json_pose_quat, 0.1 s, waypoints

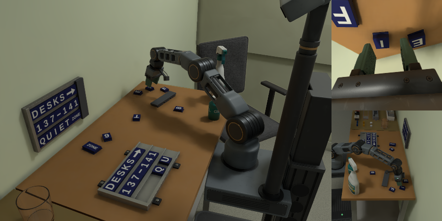R 587 -399 57, 27 -10 -96, 36 93 1, 48. Base. Camera 111 970 690, 24 -84 -49, -96 -27 0
{"arm": {"position": [0.587, -0.399, 0.057], "rotation": [0.142, 0.183, 0.973, -0.023], "gripper": 0.048}, "base": [0.000, 0.000, 0.000]}

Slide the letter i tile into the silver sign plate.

{"arm": {"position": [0.597, -0.418, 0.050], "rotation": [0.148, 0.239, 0.959, -0.035]}, "base": [0.001, 0.000, 0.000]}
